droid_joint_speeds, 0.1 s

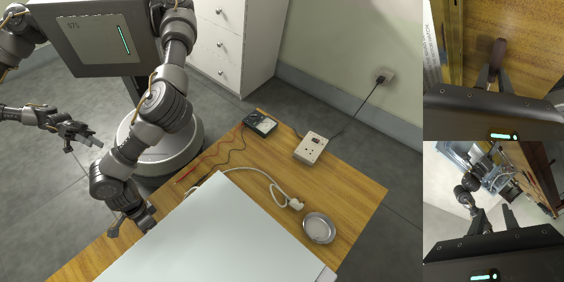R joints 52 47 -123 131 48 -6 -26, 374 -63 171, 50 87 -1, -48 27 -83, 38. L joints 88 5 -122 66 -65 -7 -70, 632 164 35, 22 22 -95, -68 -67 -30, 21. Torso joints 429. Camera 821 406 801, -58 -6 -81, -3 100 -6

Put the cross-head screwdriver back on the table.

[-0.03, -0.01, 0.00, -0.04, 0.01, 0.03, 0.00, 0.66, -0.04, 0.10, -0.02, 0.10, 0.06, -0.09, 0.00, 1.00, 0.016]
